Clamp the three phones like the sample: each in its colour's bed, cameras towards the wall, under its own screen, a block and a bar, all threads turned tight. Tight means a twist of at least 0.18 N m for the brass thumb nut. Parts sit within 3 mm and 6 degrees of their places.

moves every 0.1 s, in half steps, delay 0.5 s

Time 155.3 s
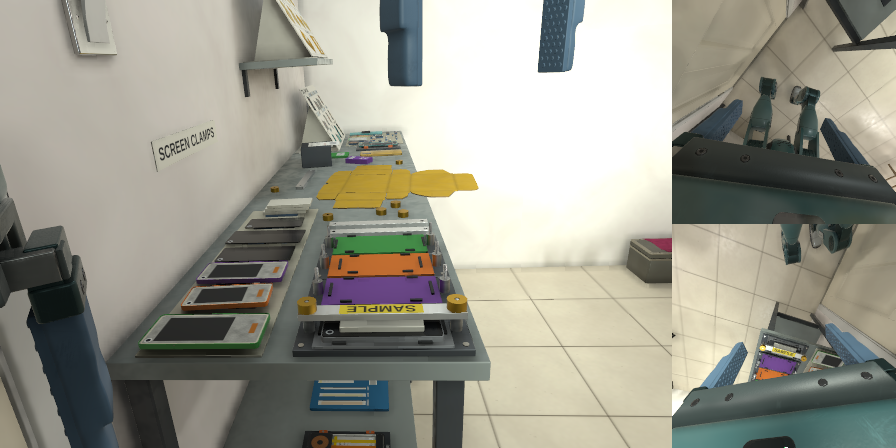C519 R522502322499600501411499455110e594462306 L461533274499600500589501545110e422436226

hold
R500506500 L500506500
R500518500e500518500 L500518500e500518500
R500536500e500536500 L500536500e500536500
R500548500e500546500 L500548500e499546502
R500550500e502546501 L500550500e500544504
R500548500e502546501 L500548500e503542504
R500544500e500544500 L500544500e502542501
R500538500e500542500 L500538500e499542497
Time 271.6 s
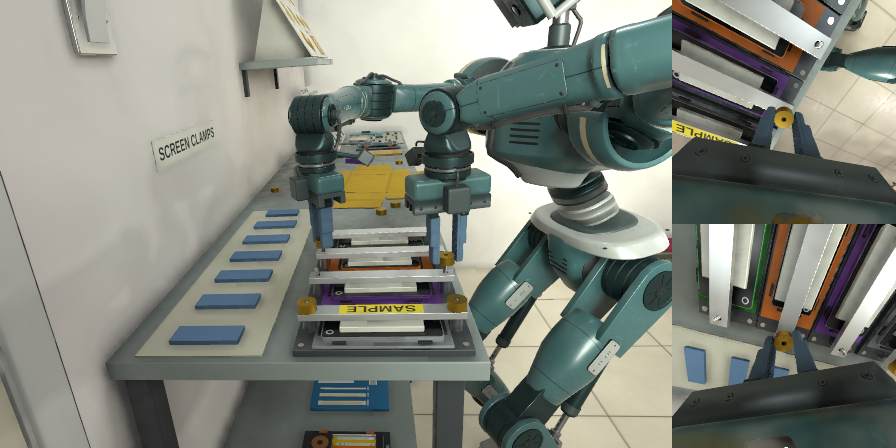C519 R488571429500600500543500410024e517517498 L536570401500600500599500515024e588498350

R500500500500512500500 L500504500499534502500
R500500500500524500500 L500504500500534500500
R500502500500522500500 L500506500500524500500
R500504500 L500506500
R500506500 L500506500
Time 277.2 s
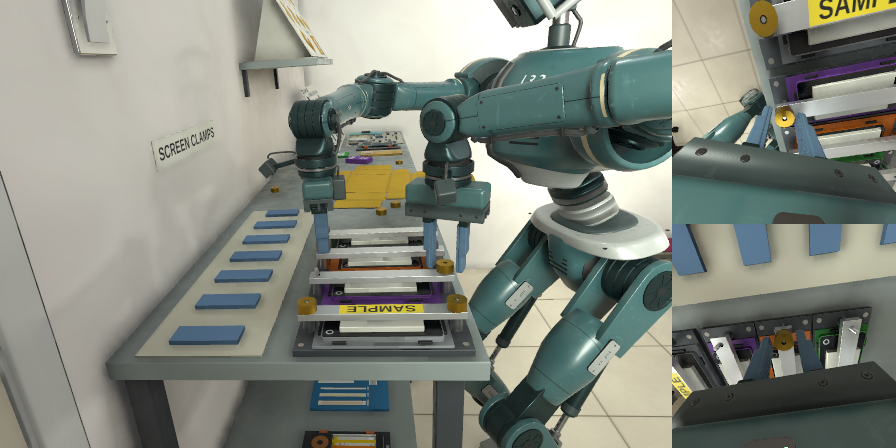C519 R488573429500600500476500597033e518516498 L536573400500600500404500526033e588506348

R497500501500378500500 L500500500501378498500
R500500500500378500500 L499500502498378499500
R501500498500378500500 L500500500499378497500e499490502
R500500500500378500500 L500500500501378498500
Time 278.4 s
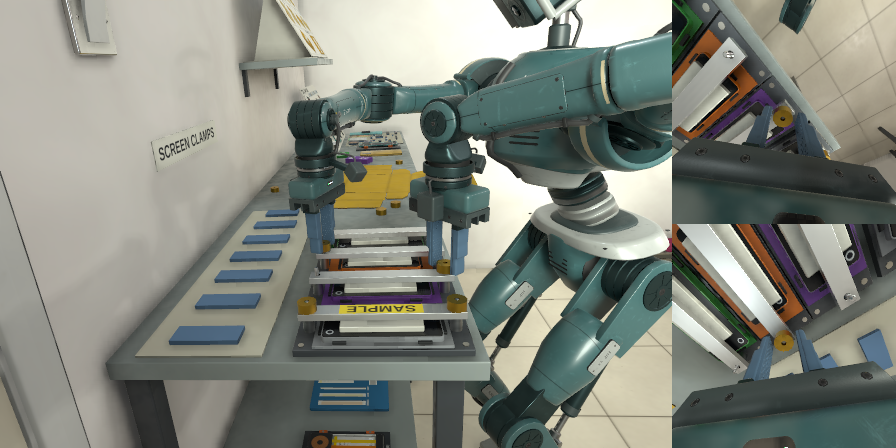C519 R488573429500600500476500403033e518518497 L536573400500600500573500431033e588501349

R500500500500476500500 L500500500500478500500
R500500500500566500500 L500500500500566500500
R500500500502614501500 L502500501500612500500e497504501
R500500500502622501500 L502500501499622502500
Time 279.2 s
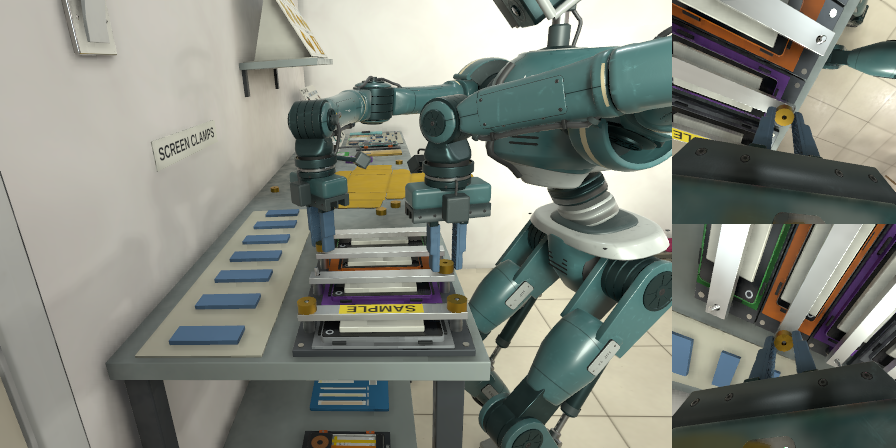C519 R488573429500600500539500408024e517519498 L535573400500600500599500489023e588503349

R500500500502622501500 L504500500500624500500e505504496
R500500500502622501500 L505500498500622500500
R500500500502622501500 L505500498500622500500
R500500500502622501500 L505500498500622500500e504504497
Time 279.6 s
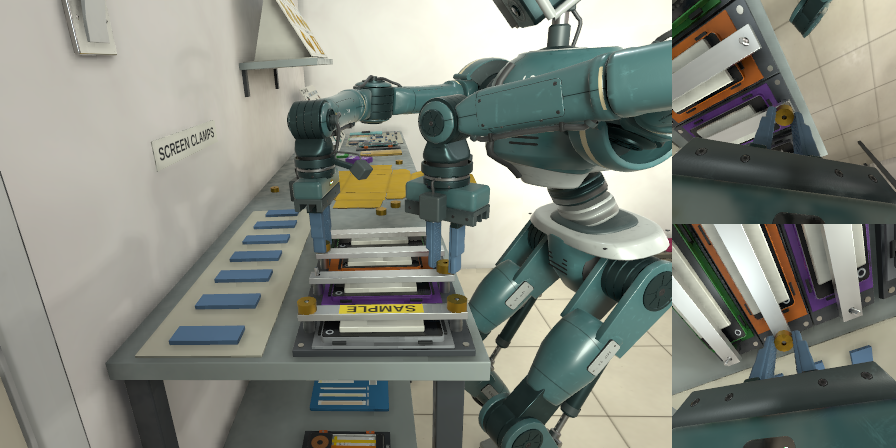C519 R488573429500600500463500407023e517518498 L535573400500600500564500423023e587504349

R500500500502622501500 L506500496500622500500
R500500500502622501500 L505500496500622500500
R500500500502622501500 L505500496497624501500e500504500
R500500500502622501500 L505500496497622501500
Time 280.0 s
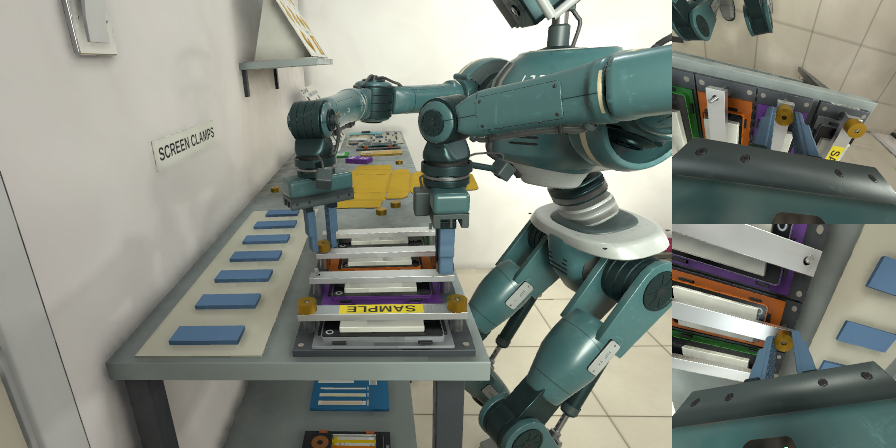C519 R488573429500600500402500480023e517518498 L535573401500600500470500405023e587506348

R500500500502624501500 L503500495497624501500
R500500500502624501500 L503500495499624502500e503504499
R500500500502622501500 L503500495499622502500
R500500500502622501500 L501500494499620502500
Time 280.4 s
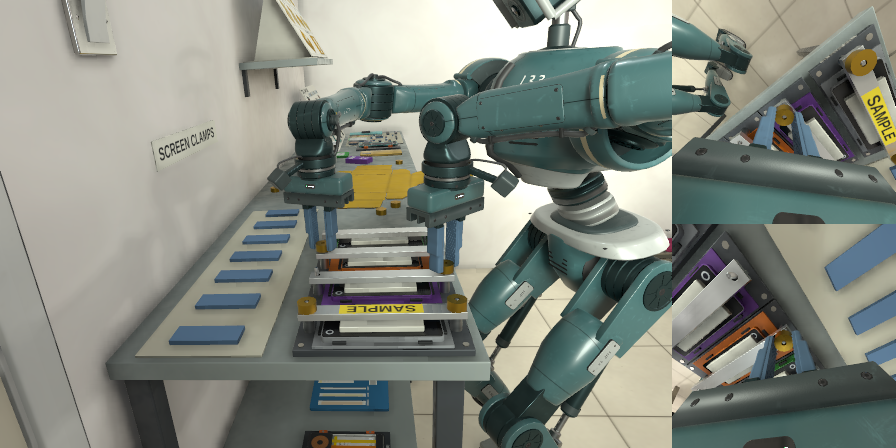C519 R488573429500600499422501563023e517517498 L535573401500600501407500463023e587507348

R500500500503622499500 L500500496499622502500e501504498
R500500500503620499500 L500500496498622504500
R500500500502622501500 L500500496498624504500
R500500500502622501500e505488496 L499500497499622502500e502502496
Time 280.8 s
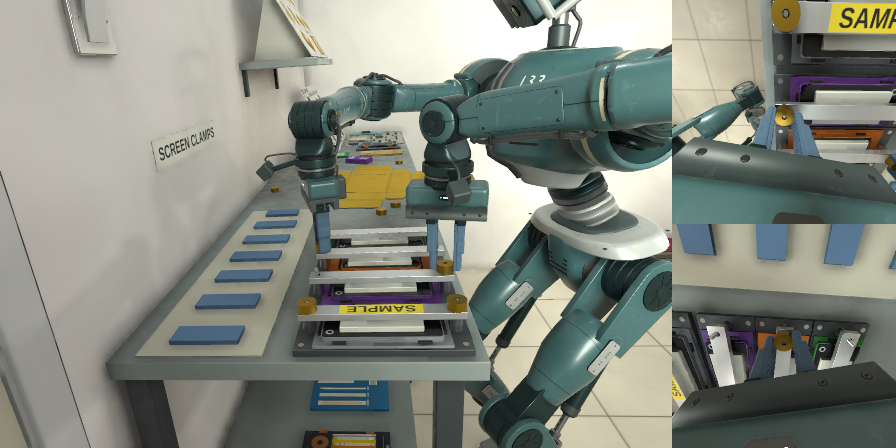C519 R488573429500600499500501600023e517517498 L536573401500600501413500549023e588508348

R500500500502624501500 L499500497499622502500
R500500500502614501500 L499500497501612503500
R500500500500572500500 L498500499501572503500
R500500500500528500500 L498500499499530502500
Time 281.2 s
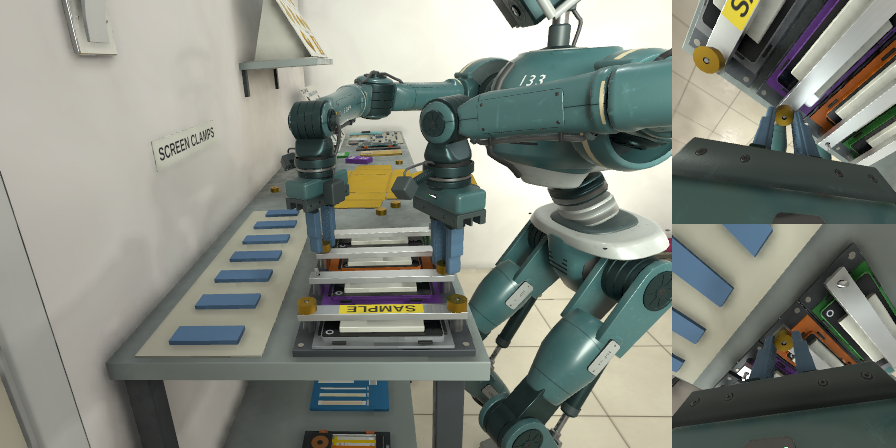C519 R488573429500600499577501563024e517516498 L536573401500600500483500599023e588509347

hold
L500500500500500500500
hold
R500500500500492500510 L500500500500492500510e498490504
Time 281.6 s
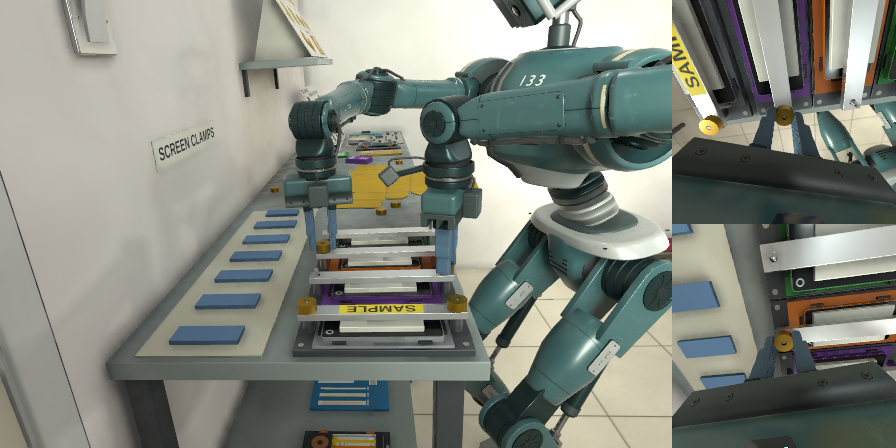C519 R488573429500600500600500493023e518514498 L536573400500600500554500584023e588510347

R500500500500452500500 L500500500500450500500
R500500500500406500500 L500500500500406500500
R500500500501382498500 L500500500501384498500
R500500500501378498500 L500500500501378498500e499494502
R500500500500378500500 L500500500501376498500
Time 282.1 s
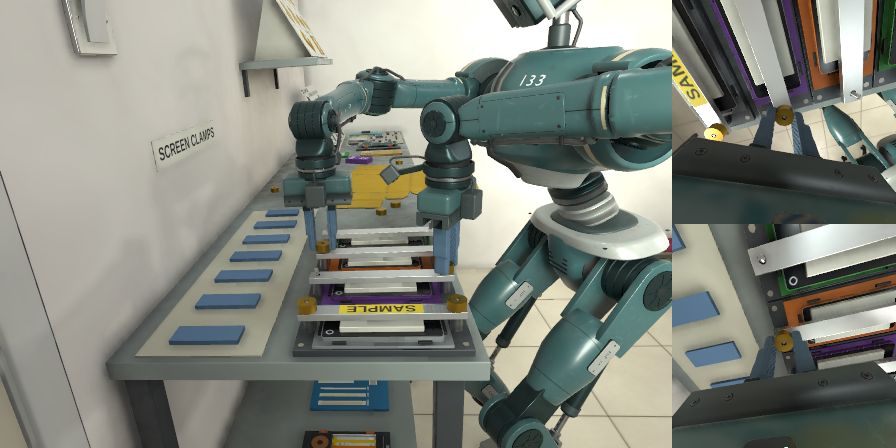C519 R488573429500600500600500492023e518514497 L536573400500600500556500583023e588509347

R500500500498378499500 L500500500499378497500
R500500500498378499500 L500500500499378497500e500494500
R500500500498378499500 L500500500500378500500
R500500500500378500500 L500500500500378500500
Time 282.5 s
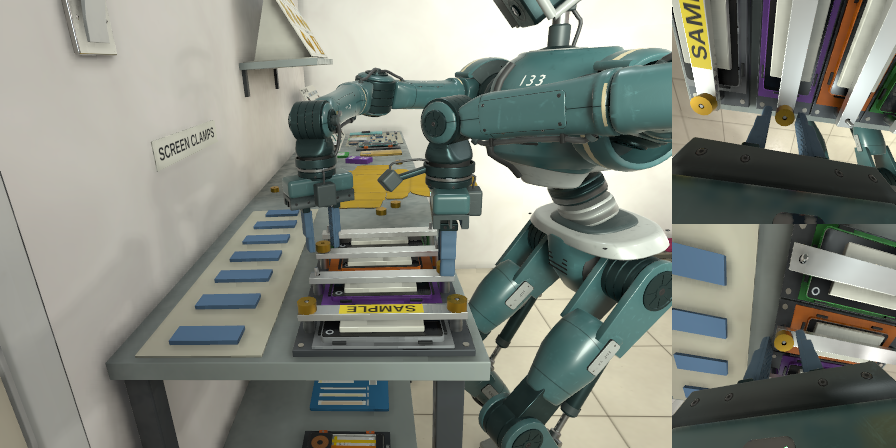C519 R488573429500600500589500545033e518515497 L536573400500600500504500600033e588509347

R500500500500378500500 L500500500501378498500e498492504
R500500500500380500500 L500500500501380498500
R500500500498378499500 L500498500500378500500
R500500500498378499500 L500500500500378500500e498494504
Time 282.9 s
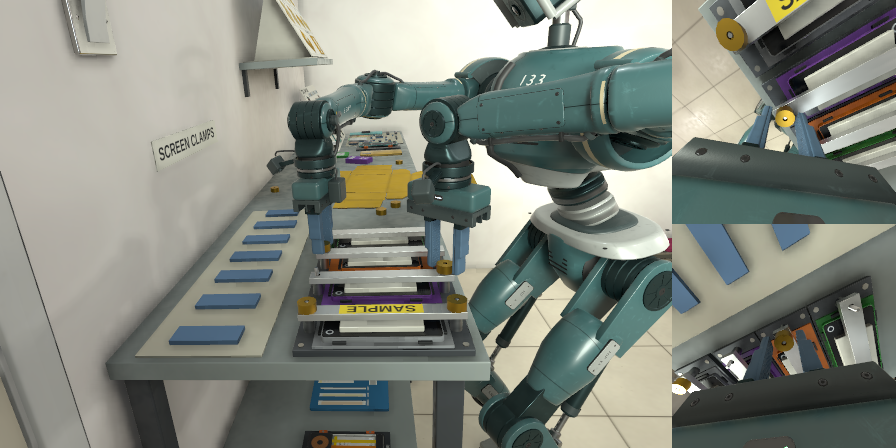C519 R488573429500600500510500600033e518516498 L536573400500600500418500557033e588508347

R500500500500378500500 L500500500501378498500
R500500500500378500500 L500500500501380498500
R501500498498378499500 L500500500499378497500e500492500
R500500500498378499500 L500500500499376497500
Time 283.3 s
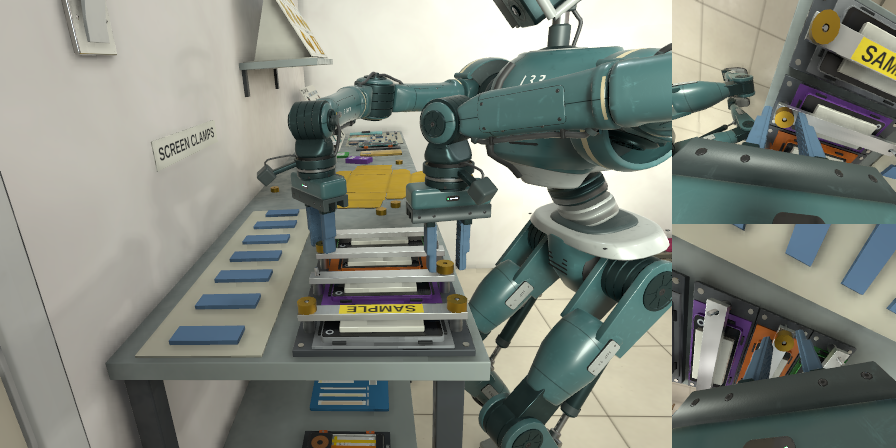C519 R488573429500600500438500578033e518517497 L536573400500600500401500483033e588507348

R500500500500378500500 L500500500500378500500
R500500500500378500500 L500500500500378500500e502492501
R500500500501378498500 L500500500501380498500
R499500502501378498500 L499500502501378498500
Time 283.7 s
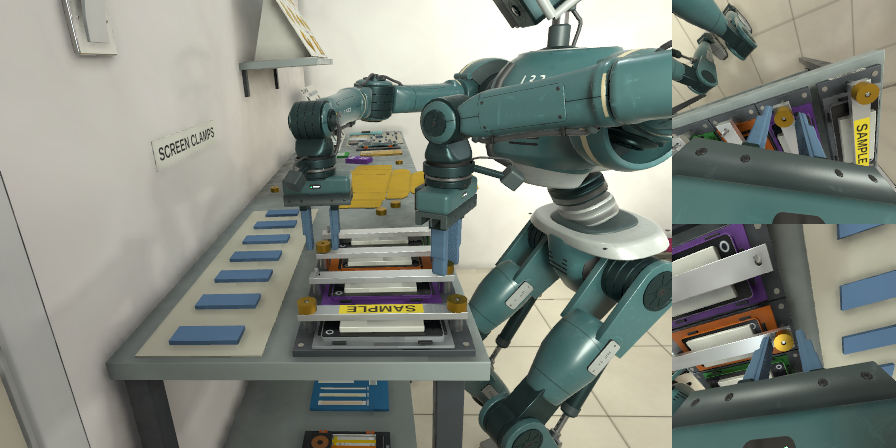C519 R488573429500600500401500490033e517518498 L536573400500600500460500408033e588505348

R500500500498378499500 L500500500501378498500e501490503
R501500498498378499500 L501500498499376497500
R500500500500378500500 L500500500499378497500
R500500500500378500500 L500500500500378500500
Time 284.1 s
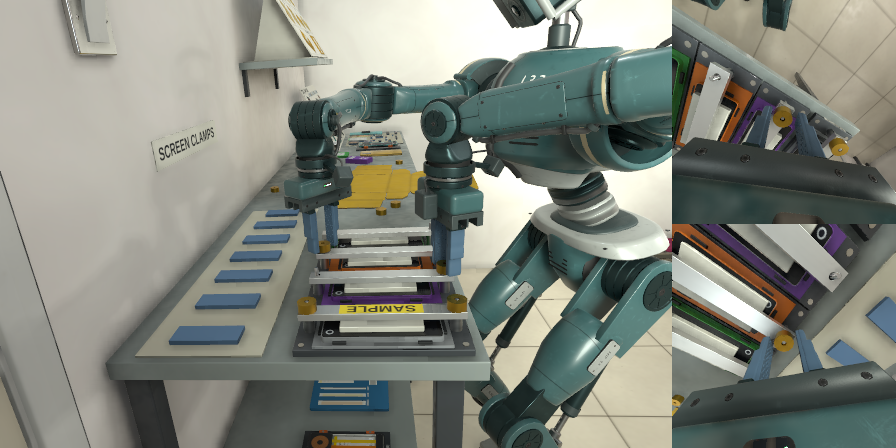C519 R488573429500600500445500417033e517518498 L536573400500600500546500411033e588504348

R500500500500394500480 L500500500500394500480e501492503
R500500500500476500500 L500500500500476500500
R500500500500566500500 L500500500500566500500
R500500500500612500500 L502500501500614500500
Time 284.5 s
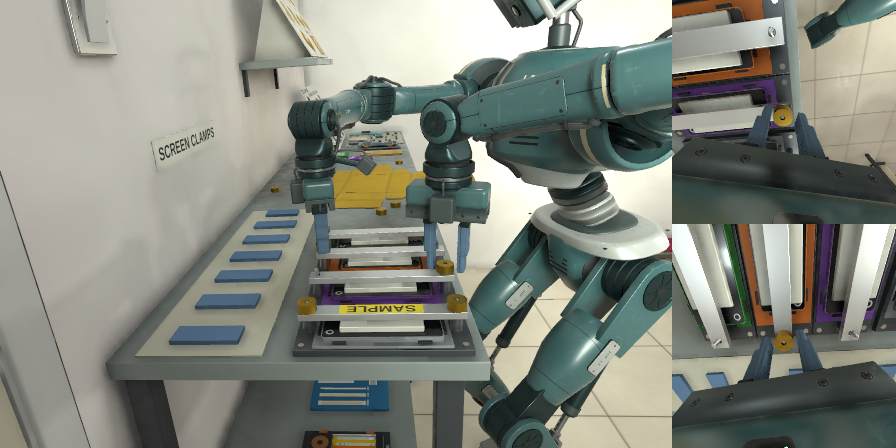C519 R488573429500600500529500404033e517519498 L536573400500600500598500480033e588503349

R500500500502620501500 L502500501500622500500e498504499
R500500500502622501500 L502500501499624502500
R500500500502622501500 L502500501499624502500
R500500500502622501500 L503500499500624500500e501506498
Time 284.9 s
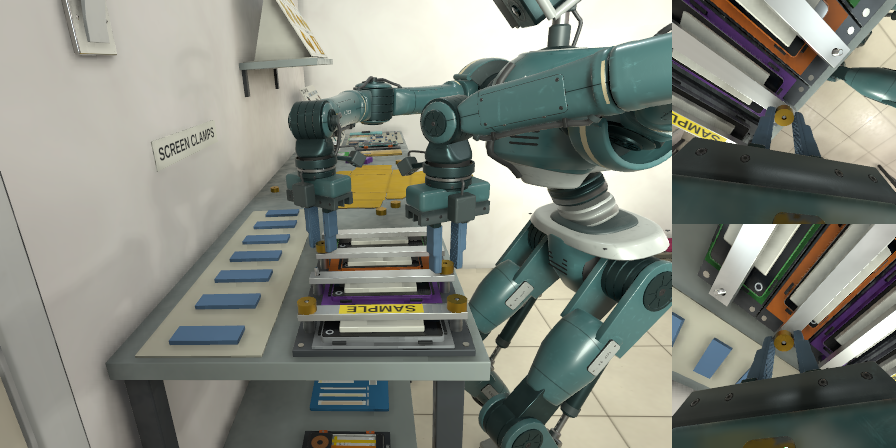C519 R488573429500600500566500425024e517519498 L536573400500600500598500521023e588502349

R500500500502624501500 L504500500500624500500
R500500500502622501500 L504500500500624500500
R500500500502622501500 L504500500500626500500e505504496
R500500500502622501500 L505500498500624500500
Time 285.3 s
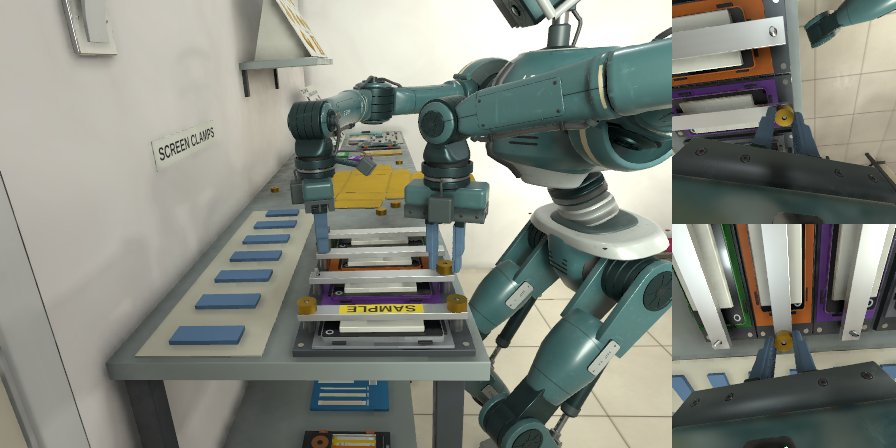C519 R488573429500600500485500401024e517519498 L535573400500600500580500439023e587504349

R500500500502622501500 L504500497500624500500
R500500500502622501500 L504500497500624500500e501506498
R500500500502622501500 L504500497500624500500
R500500500502622501500 L505500496499624502500
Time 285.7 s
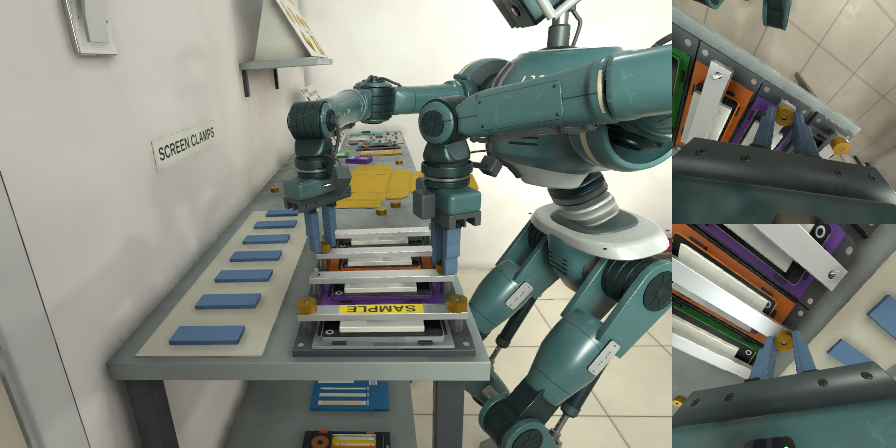C519 R488573429501600500414500449024e517518498 L535573401500600500503500400023e587505348

R500500500502622501500 L505500496499624502500e502502501
R500500500502622501500 L503500495497624501500
R500500500502622501500 L502500496497624501500
R500500500504622502500 L502500496499624502500
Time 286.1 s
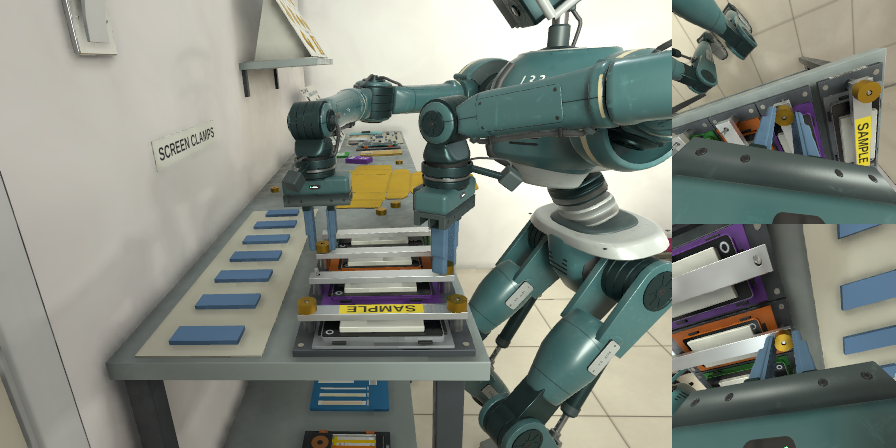C519 R488573429501600500406501535023e517518498 L535573401500600500425500434023e587506348

R500500500504622502500 L502500496499624502500e504502497
R500500500502622501500 L500500496499624502500
R500500500502624501500 L500500496499624502500
R500500500502622501500e504488497 L500500496499622502500e500504500
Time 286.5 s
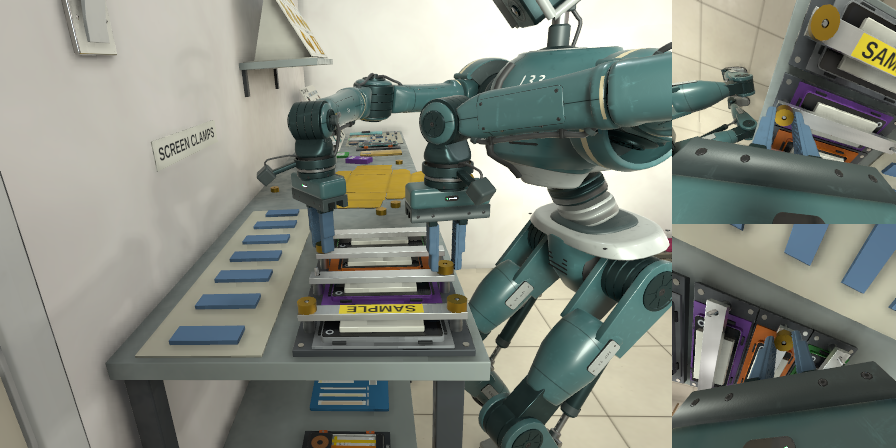C519 R488573429501600499457501590023e517517498 L535573401500600501400500506023e587507348

R500500500502622501500 L499500497501624503500
R500500500502622501500 L499500497501624503500
R500500500500614500500 L499500497501616503500e503502499
R500500500500572500500 L501500498499572502500
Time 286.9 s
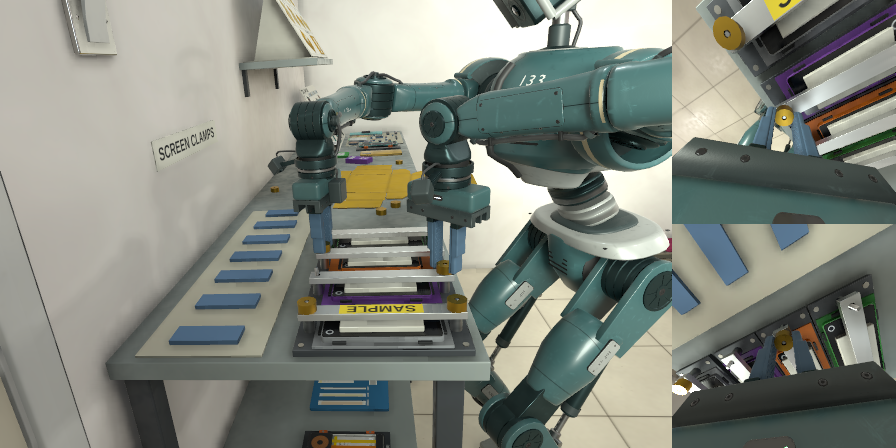C519 R488573429500600500553501585023e518516498 L536573401501600500451500587023e587509347

R500500500500528500500 L500500500499528502500
hold
hold
R500500500500450500510 L500500500500450500510
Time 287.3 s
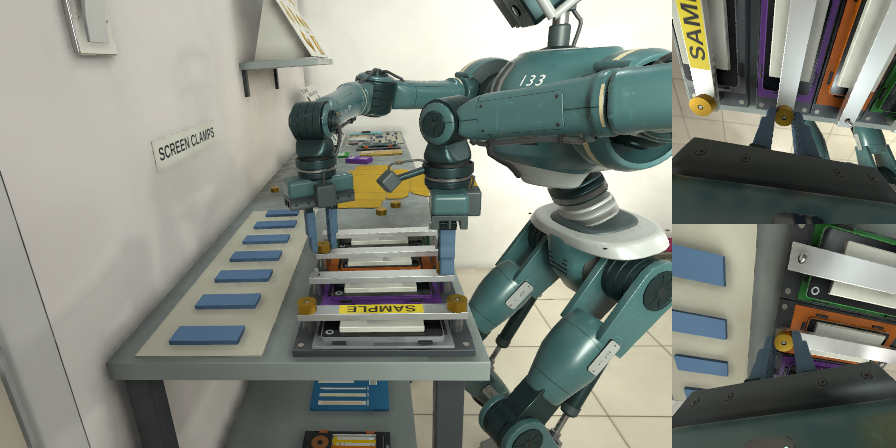C519 R488573429500600500597500523023e518514497 L536573400500600500527500596023e587510347

R500500500500402500500 L500500500500400500500
R500500500500380500500 L500500500500378500500e502494501
R500500500500378500500 L500500500501380498500
R500500500501378498500 L500498500501378498500
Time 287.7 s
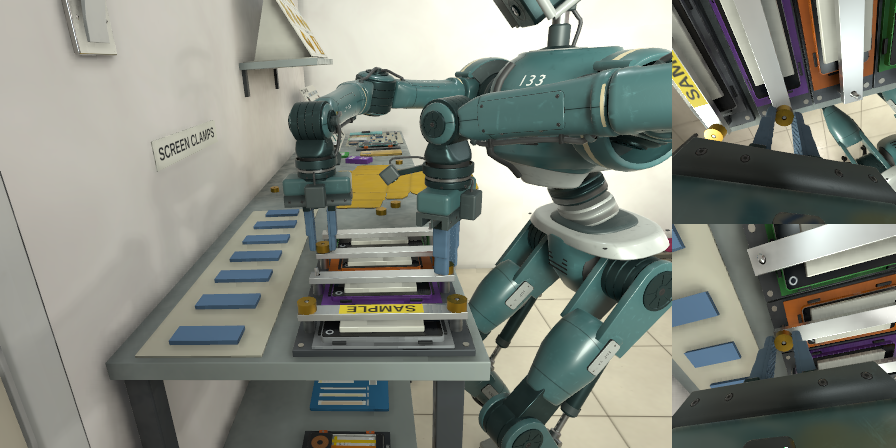C519 R488574429500600500600500491023e518514497 L536573400500600500556500583023e588509347

R500500500500378500500 L500500500499378497500e497496501
R500500500498378499500 L500500500499378497500
R500500500498378499500 L500500500501378498500e502492501
R500500500500378500500 L500500500500378500500
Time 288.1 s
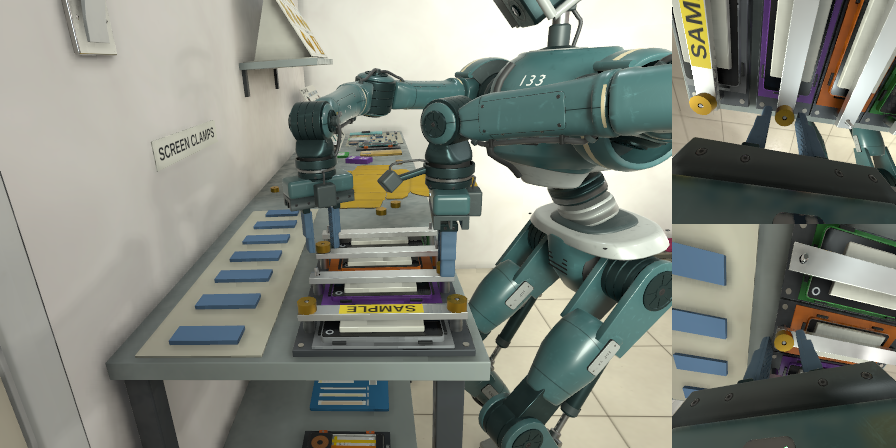C519 R488574429500600500589500545033e518515497 L536573400500600500503500600033e588509347

R500500500500378500500 L500500500500378500500
R500500500500378500500 L500500500500380500500e498492504
R500500500498378499500 L498500499501378498500
R500500500498378499500 L500500500501378498500
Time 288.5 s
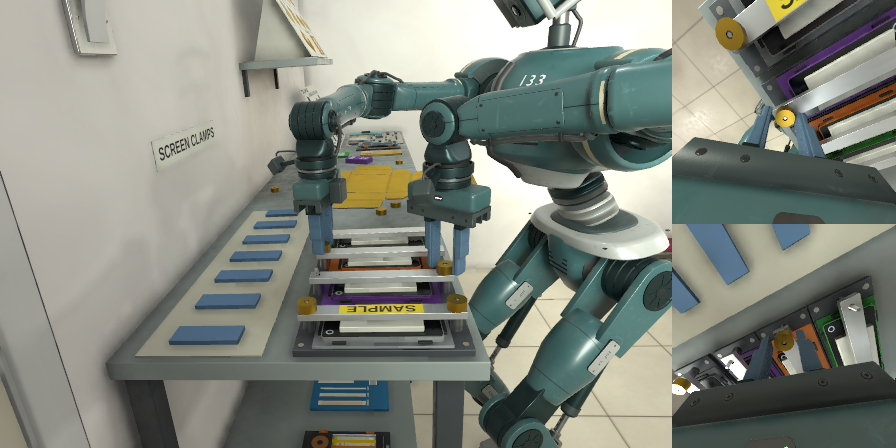C519 R488573429500600500510500599033e518516498 L536573400500600500418500557033e588508348

R500500500500378500500 L500500500501376498500e498494504
R500500500500378500500 L500500500498378499500
R501500498500376500500 L500500500498378499500
R500500500500378500500 L500500500501378498500e502494501
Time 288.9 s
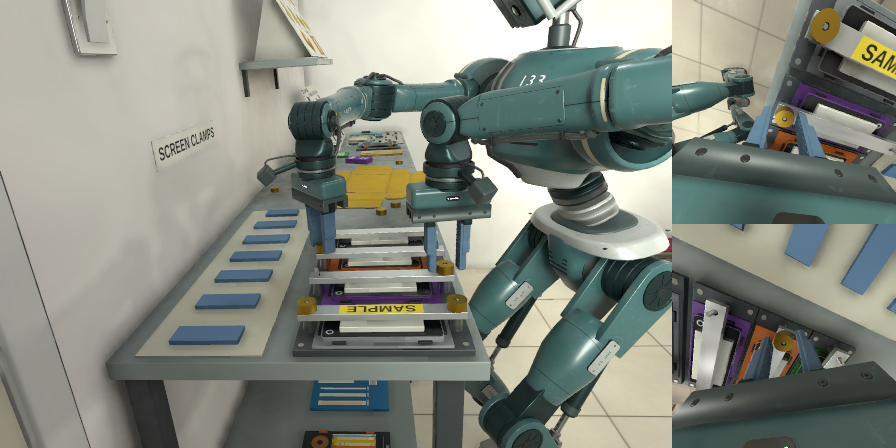C519 R488574429500600500438500578033e517517498 L536573400500600500401500484033e588507348

R500500500500380500500 L500500500501378498500
R500500500501378498500 L500500500500378500500
R500500500501376498500 L500500500500378500500e502492501
R500500500498378499500 L500500500501380498500
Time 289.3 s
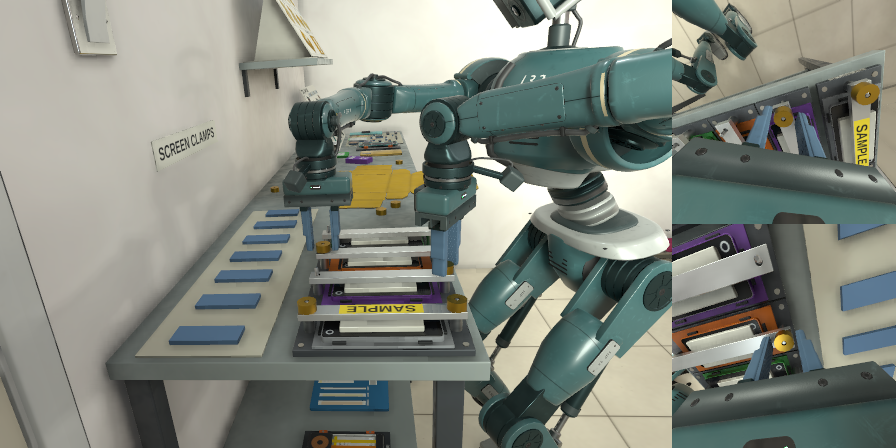C519 R488573429500600500401500489033e517518498 L536573400500600499461499408033e587505348

R499500502498378499500 L500500500501378498500
R500500500500378500500 L500500500499378497500e499492502
R501500498500380500500 L500500500499378497500
R500500500500380500500 L500500500501378498500
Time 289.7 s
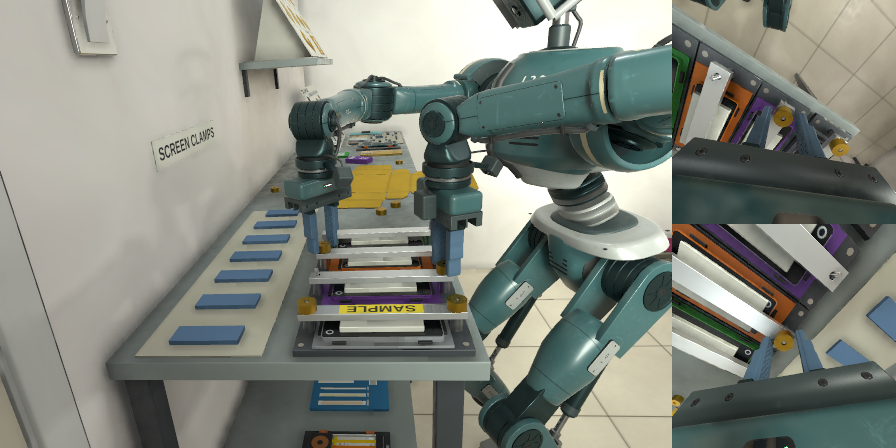C519 R488573429500600500445500416033e518518497 L536573400500600500546500411033e588504348

R499500502500394500480 L500500500500394500480e502492501
R500500500500474500500 L500500500500476500500
R500500500500564500500 L500500500500566500500
R500500500500614500500 L502500501500612500500
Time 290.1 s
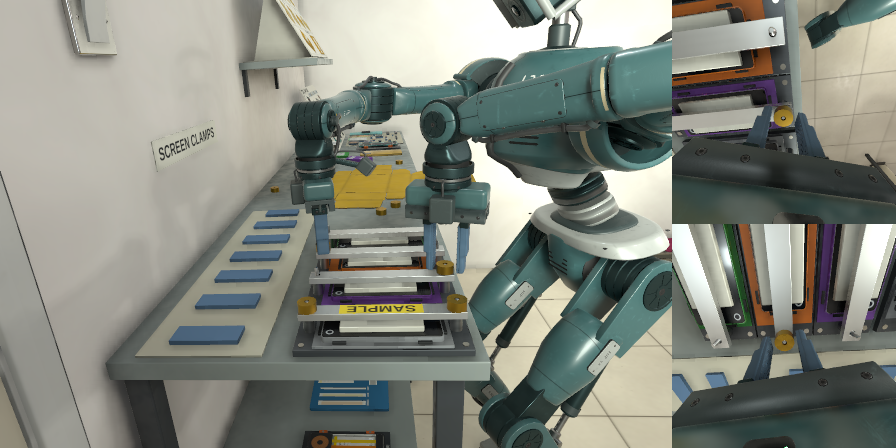C519 R488573429500600500530500405033e517519498 L536573400500600500598500479033e587503349

R500500500502622501500 L503500499499622502500e503502499
R500500500502622501500 L503500499499624502500
R500500500500624500500 L503500499499624502500
R500500500500622500500 L503500499500622500500
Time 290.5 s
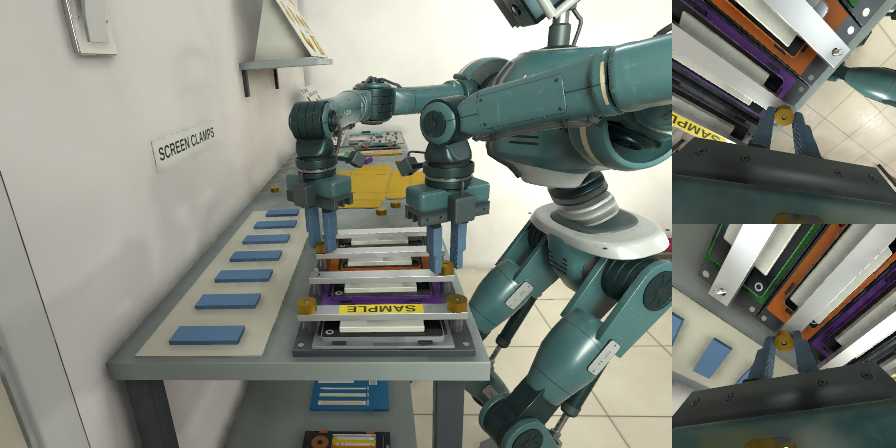C519 R488573429500600500567500425024e517519498 L535573400500600500598500521023e587503349

R500500500502622501500 L503500499500624500500e501506498
R500500500502624501500 L503500499500624500500
R500500500502622501500 L503500499500622500500
R500500500500622500500 L503500499499622502500e504504497
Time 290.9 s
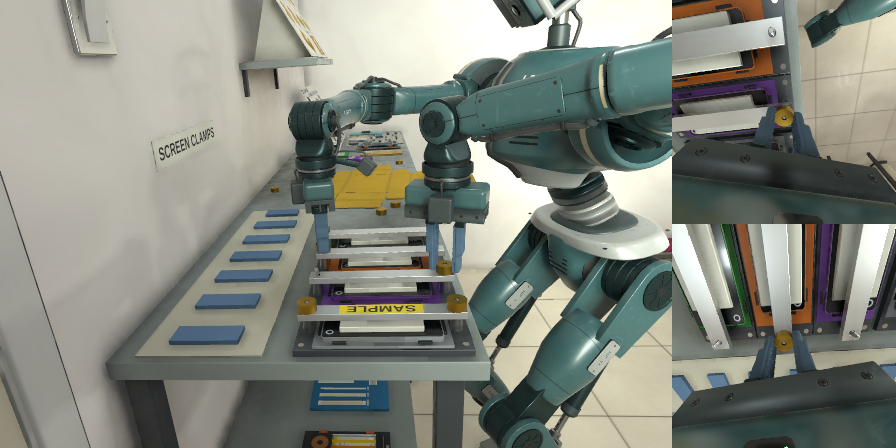C519 R488573429500600500496500400024e517519498 L535573400500600500585500448023e587503349

R500500500502622501500 L504500497499624502500
R500500500502622501500 L504500497500624500500
R500500500502622501500 L504500497500622500500e500504500
R500500500502622501500 L504500497499622502500
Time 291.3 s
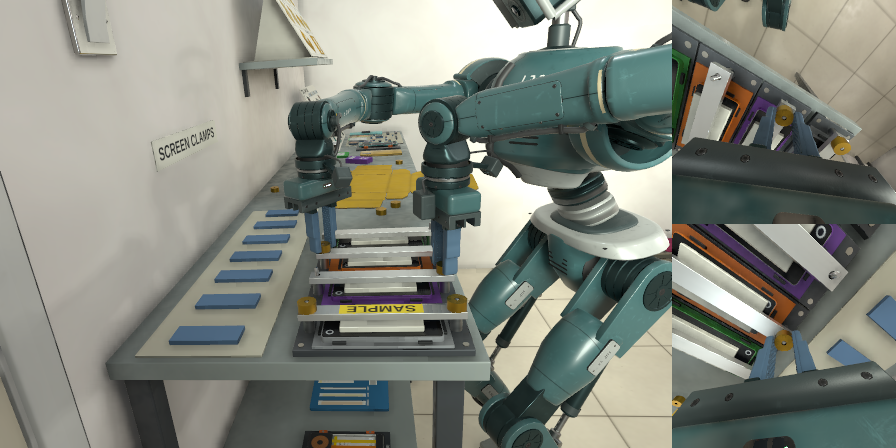C519 R488573429500600500414500449023e517518498 L535573401500600500503500400023e587506348

R500500500502622501500 L502500496499624502500
R500500500502622501500 L502500496499622502500e503500499
R500500500502624501500 L502500496499622502500
R500500500502624501500 L502500496499624502500
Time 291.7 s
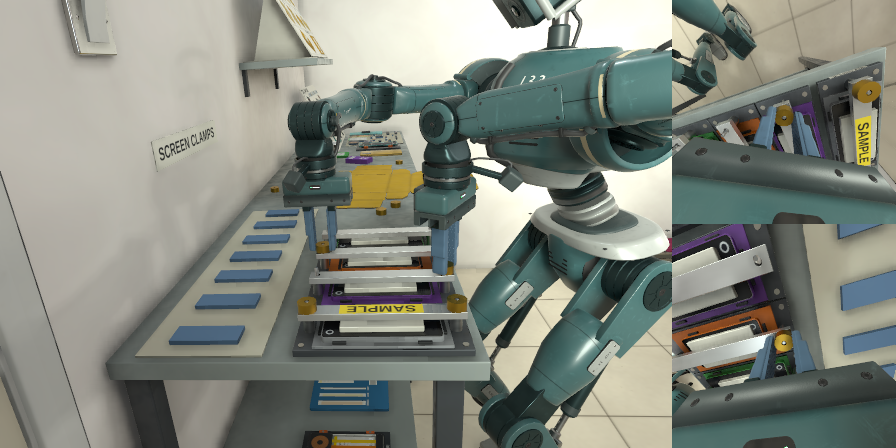C519 R488574429500600500403500524023e517518498 L535573401500600500432500427023e587506348

R500500500502622501500 L502500496499624502500
R500500500502622501500 L502500496499622502500e500504500
R500500500502622501500 L501500498499622502500
R500500500502622501500 L501500498499624502500
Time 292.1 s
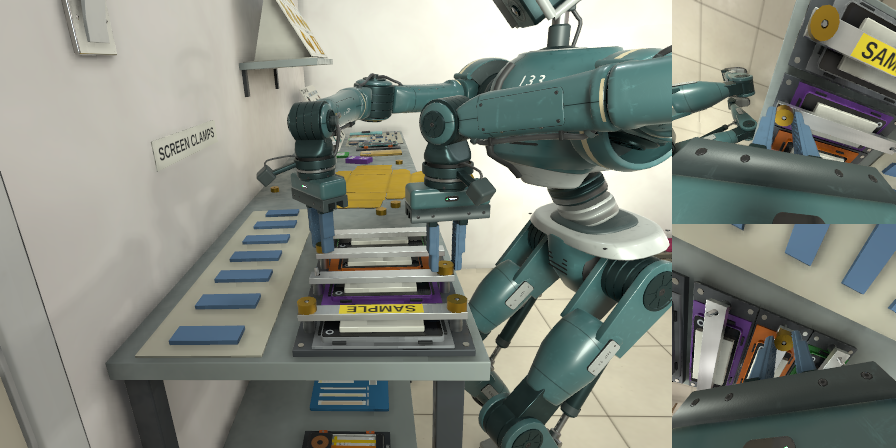C519 R488574429501600499467501595023e517517498 L535573401500600501401500517023e588507348

R500500500502622501500e504488493 L501500498499622502500e501502498
R500500500503622499500 L501500498499620502500
R500500500503614499500 L501500498499614502500
R500500500502572501500 L501500498500574500500
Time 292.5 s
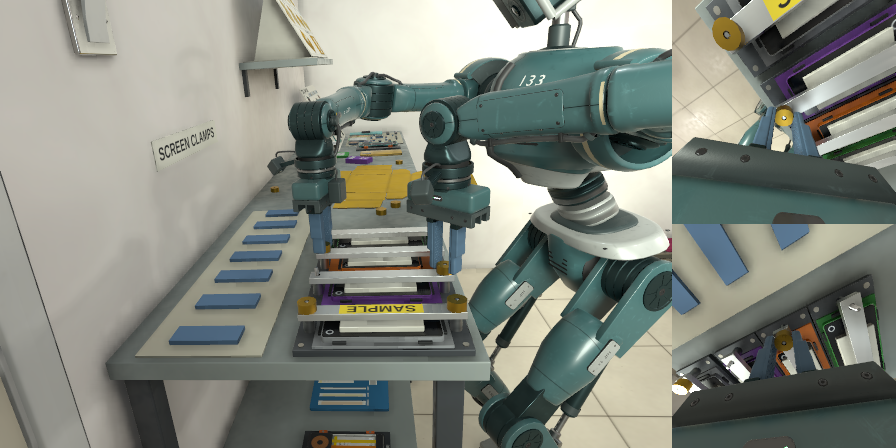C519 R488574429500600499543501590023e517517498 L536573401500600500442500581023e587508347

R500500500500528500500 L501500498500528500500
hold
hold
R500500500500450500510 L500500500500450500510e503492499
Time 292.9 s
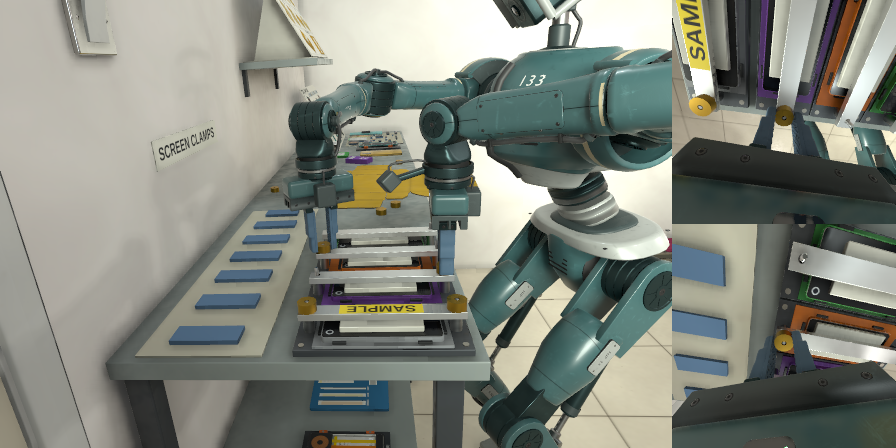C519 R488574429500600500597500524024e518515498 L536574400500600500526500596023e587509347

R500500500500400500500 L500500500500400500500
R500500500500378500500 L500500500500378500500
R500500500498378499500 L500500500501378498500e503496499
R500500500498376499500 L500500500501376498500
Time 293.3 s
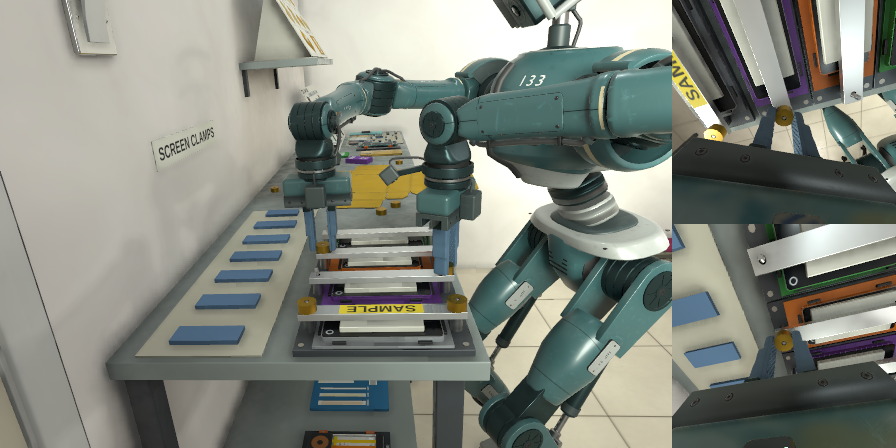C519 R488574429500600500600500491023e518514497 L536574400500600500556500583023e587510347

R500500500500376500500 L500500500501376498500e498492504
R500500500500376500500 L500500500501376498500
R501500498500378500500 L500498500500378500500
R500500500500378500500 L500500500498378499500e499492502
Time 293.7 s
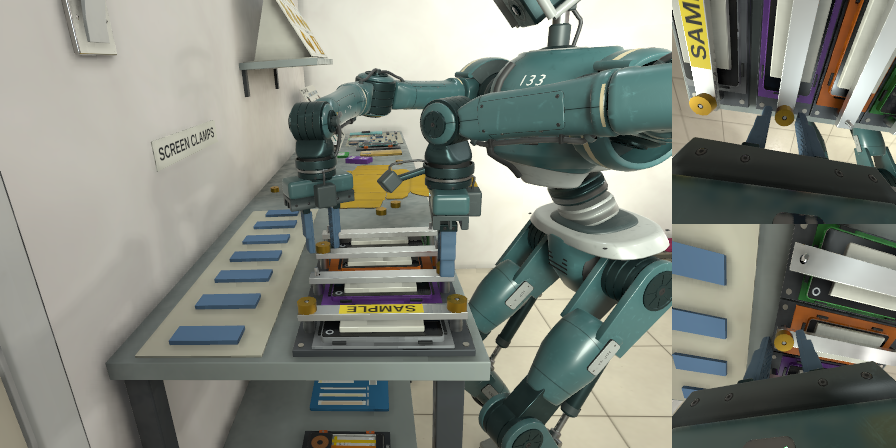C519 R488574429500600500589500546033e518515497 L536574400500600500503500600033e588509347

R500500500500378500500 L500500500501378498500
R500500500499378497500 L500500500501376498500
R500500500499376497500 L500500500501376498500e499492502
R500500500500376500500 L498500499500378500500
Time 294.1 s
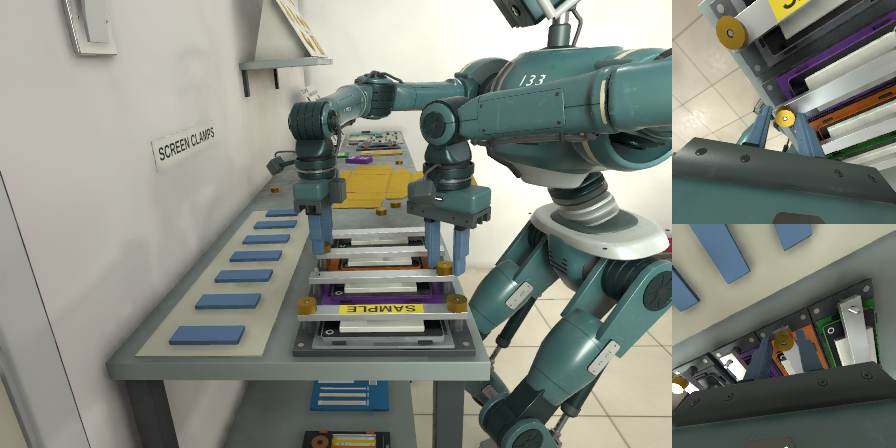C519 R488574429500600500508500600033e518516498 L536574400500600500417500555033e588508347

R500500500499376502500 L498500499500376500500
R500502500498376499500 L500500500501376498500e498494504
R500500500499378497500 L500500500499378497500
R500500500500378500500 L500500500499376497500
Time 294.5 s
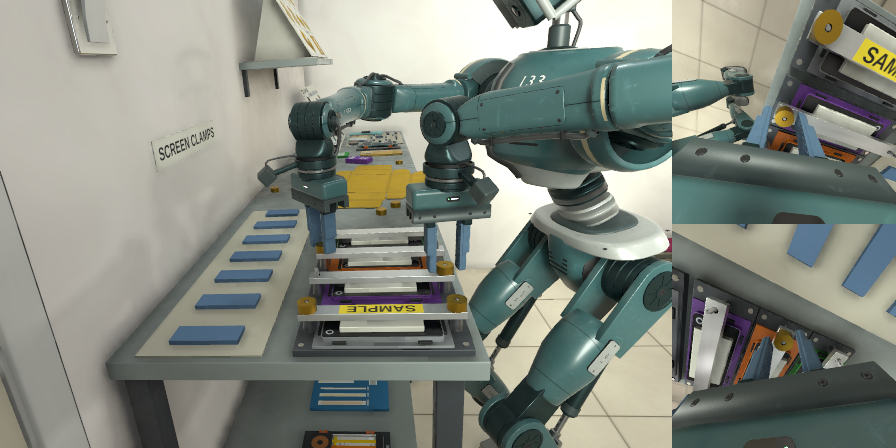C519 R488574429501600500427500569033e518517497 L536574400500600500405500470033e588507348

R501500498500376500500 L502500501501376498500e502494501
R500500500500376500500 L502500501500376500500
R500500500498376499500 L500500500500378500500
R500500500498376499500 L500500500501376498500e498494504
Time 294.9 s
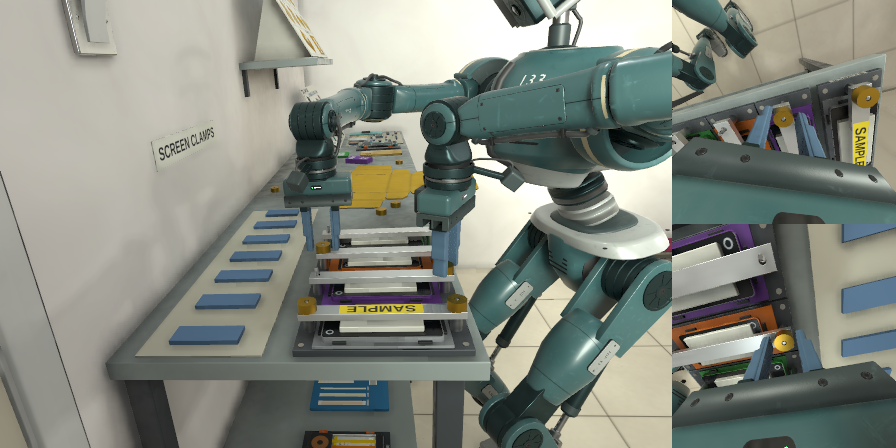C519 R488574429500600500400500497033e517518498 L536574400500600500454500411033e588506348

R500500500501394498480 L500500500501392498480
R500500500500472500500 L500500500498470499500
R500500500500560500500 L500500500500558500500
R500500500500608500500 L503500499500606500500e500502500
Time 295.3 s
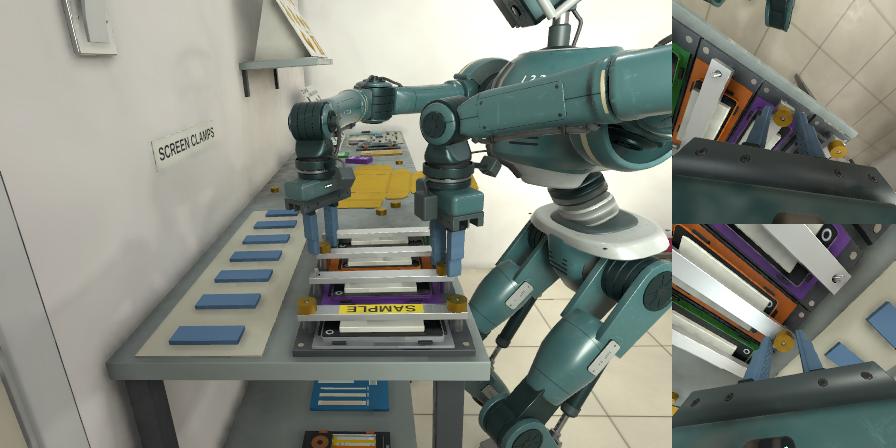C519 R488574429500600500439500420033e517518497 L536574400500600500540500408033e588504348

R500500500502618501500 L503500499500616500500
R500500500502618501500 L503500499499616502500
R500500500502618501500 L503500499499616502500
R500500500502618501500 L503500499499618502500e503500499
